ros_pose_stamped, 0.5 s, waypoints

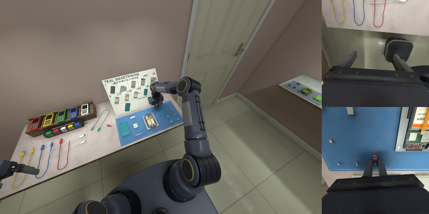R 612 -242 13, 0 0 -100, -9 100 0, 16. L 324 469 225, 0 0 -100, 0 -100 0, 110. Base. Head -24 50. Camera 44 -31 736, 59 -26 -77, -40 -92 0
right_pose: {position: {x: 0.6119, y: -0.2420, z: 0.0134}, orientation: {x: 0.046, y: -0.999, z: 0.000, w: 0.002}}
right_gripper: {position: 0.0158}
left_pose: {position: {x: 0.3243, y: 0.4695, z: 0.2251}, orientation: {x: 1.000, y: 0.000, z: -0.001, w: 0.001}}
left_gripper: {position: 0.1100}
base: {forward: 0.0000, left: 0.0000, turn_left: 0.000}
head: {pan: -0.415, tilt: 0.870}

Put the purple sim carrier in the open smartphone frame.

right_pose: {position: {x: 0.5792, y: -0.2241, z: 0.0370}, orientation: {x: -0.304, y: -0.953, z: -0.012, w: 0.007}}
right_gripper: {position: 0.0099}
left_pose: {position: {x: 0.3249, y: 0.4701, z: 0.2246}, orientation: {x: 1.000, y: 0.000, z: -0.001, w: 0.000}}
